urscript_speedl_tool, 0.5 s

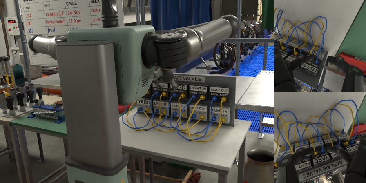R 127 409 1481, 1 88 47, -84 -25 48, 33, tips 0 -26 129, 23 102 130, 0 25 131, -23 103 129. L -137 407 1640, 41 90 12, -84 32 43, 33, tips 0 27 129, 23 -103 129, 0 -24 130, -23 -102 129. Base. Camera 668, -2 27 96, 100 6 0

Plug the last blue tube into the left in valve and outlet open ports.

halt
